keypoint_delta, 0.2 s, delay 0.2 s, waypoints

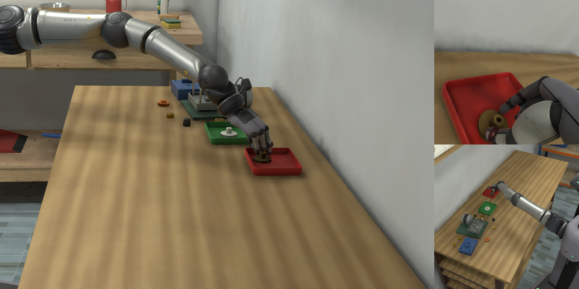R 127 523 1406, 30 94 14, 59 -7 -80, 13, tips 13 22 105, 12 58 105, 5 37 58, -8 34 53. Base. Camera 549, 1 34 94, 100 -4 0

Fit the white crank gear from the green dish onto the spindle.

R501480500501500496495500504t500500500i500499500m500500502r500500501 B500500500
